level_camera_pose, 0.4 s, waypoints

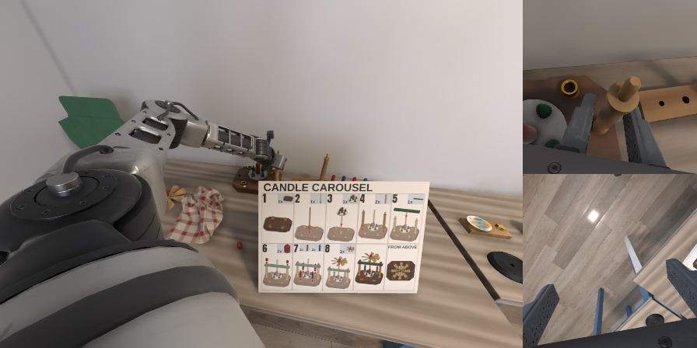R 391 72 -151, 0 100 0, -64 0 77, 110. L 68 450 652, 36 71 61, 86 0 -51, 30. Base. Head 50 37. Camera 559, 0 60 80, 100 0 0
R598518212500600500436500577110 L517613413536571561586500449030 B500500500 E500500

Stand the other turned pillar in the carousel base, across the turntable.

L514607408536570561586500449030
